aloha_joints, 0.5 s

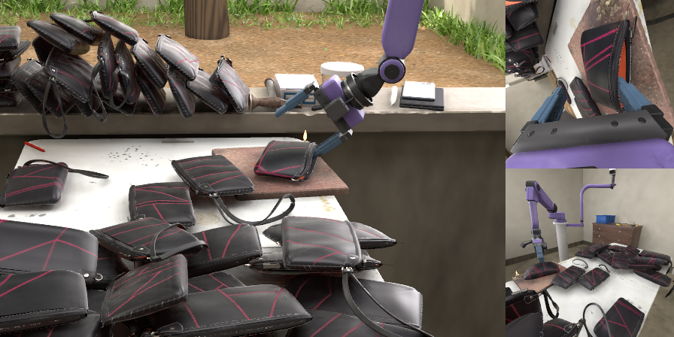R joints 15 -13 63 109 -33 -43 -84, 612 29 88, 68 35 -64, -57 -29 -77, 94. Camera -240 1284 551, 57 -75 -34, -79 -62 3
[0.262, -0.229, 1.100, 1.901, -0.571, -0.754, -1.471, 1.00]

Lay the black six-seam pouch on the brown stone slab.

[0.294, -0.259, 0.794, 2.059, -0.776, -0.463, -1.246, 1.00]
